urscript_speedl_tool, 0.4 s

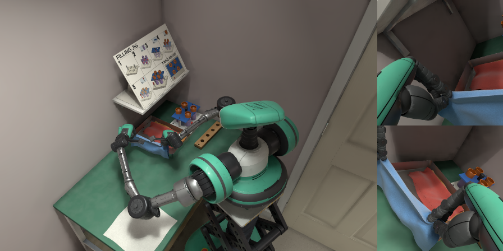R -117 1111 986, -23 97 13, -7 -15 99, 0, tips 14 45 121, 27 51 126, 6 60 123, -10 43 56, -22 42 51. L -293 1112 1058, 7 88 47, 5 47 -88, 0, tips 15 -42 123, 26 -48 125, 5 -55 122, -10 -43 56, -22 -42 51. Base. Camera 1273, 1 70 71, 100 -1 0

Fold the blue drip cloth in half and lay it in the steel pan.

speedl(in_tool([0.003, 0.002, 0.000, -0.01, 0.01, 0.01]), a=5) # right
rq_move(255) # right
set_thumb([0.000, 0.000, 0.000]) # right
set_index([0.000, 0.000, 0.000]) # right
set_middle([0.000, 0.000, 0.000]) # right
set_ring([0.000, 0.000, 0.000]) # right
set_little([0.000, 0.000, 0.000]) # right
speedl(in_tool([0.007, 0.004, 0.003, -0.01, 0.01, 0.00]), a=5) # left
rq_move(255) # left
set_thumb([0.000, 0.000, 0.000]) # left
set_index([0.000, 0.000, 0.000]) # left
set_middle([0.000, 0.000, 0.000]) # left
set_ring([0.000, 0.000, 0.000]) # left
set_little([0.000, 0.000, 0.000]) # left
set_base([0.000, 0.000, 0.000])
